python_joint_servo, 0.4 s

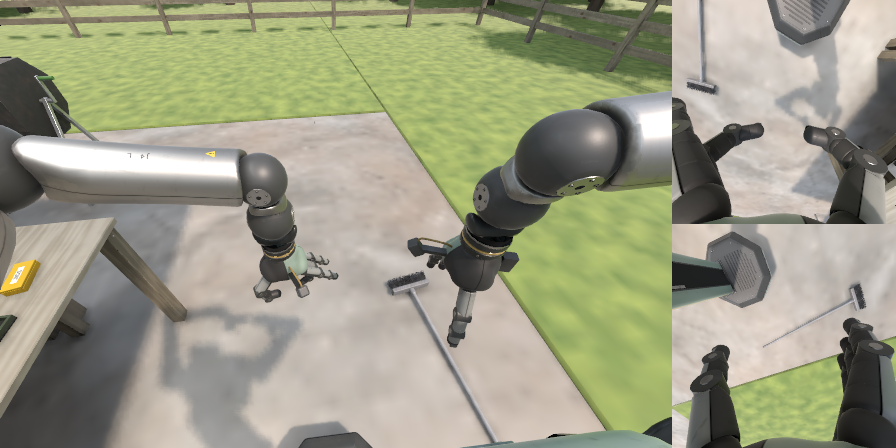R joints -40 129 53 144 -69 21 -169, 350 -235 1182, 0 1 -100, 97 -26 -1, 126, tips 0 -75 145, 23 74 147, 0 74 147, -23 74 147. L joints 101 22 -105 112 -75 6 113, 451 64 1083, 0 -1 -100, -39 92 -1, 41, tips 0 30 129, 23 -103 129, 0 -29 130, -23 -103 129. Torso joints 887. Base. Head -6 46. Camera 135 -8 1615, 69 -7 -72, -10 -99 0
right.servo_j([-0.697, 2.244, 0.921, 2.505, -1.203, 0.366, -2.945])
right.gripper.move(0.126)
right.move_thumb(0.000, -0.075, 0.145)
right.move_index(0.023, 0.074, 0.147)
right.move_middle(0.000, 0.074, 0.147)
right.move_ring(-0.023, 0.074, 0.147)
left.servo_j([1.771, 0.385, -1.839, 1.959, -1.315, 0.097, 1.965])
left.gripper.move(0.041)
left.move_thumb(0.000, 0.030, 0.129)
left.move_index(0.023, -0.103, 0.129)
left.move_middle(0.000, -0.029, 0.130)
left.move_ring(-0.023, -0.103, 0.129)
torso.move(0.887)
base.move(0.000, 0.000, 0.000)
head.move(-0.101, 0.798)

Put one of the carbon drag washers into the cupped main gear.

right.servo_j([-0.698, 2.245, 0.921, 2.504, -1.202, 0.366, -2.945])
left.servo_j([1.771, 0.386, -1.839, 1.958, -1.315, 0.097, 1.964])
left.move_thumb(0.000, 0.030, 0.128)
left.move_middle(0.000, -0.029, 0.131)
left.move_ring(-0.023, -0.102, 0.129)
base.move(0.052, 0.000, -0.001)
